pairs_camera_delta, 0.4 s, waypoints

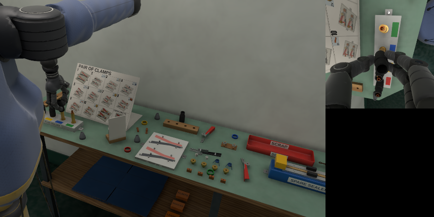R -551 -21 1475, -1 79 61, -38 56 -73, 19, tips 0 -21 176, 15 20 178, -15 21 178. Base. Camera 863, 6 -87 -49

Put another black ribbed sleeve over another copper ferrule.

position x=+2 y=+1 z=+4 rotation rx=-6.5 ry=-1.8 rz=+2.5 grip=-15 thumb thumb_x=+0 thumb_y=+14 thumb_z=-5 index index_x=+0 index_y=-12 index_z=-4 middle middle_x=+0 middle_y=-12 middle_z=-4 | base forward=+0 left=+0 turn_left=+0.0
